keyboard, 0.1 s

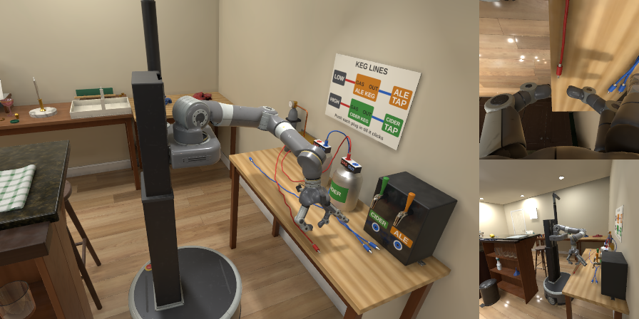R 324 755 886, 15 96 -24, 92 -4 39, 26, tips 0 -26 158, 30 124 157, 0 24 160, -30 122 159. Base. Camera 1610, 2 47 88, 100 -4 0

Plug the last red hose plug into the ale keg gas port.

> f4
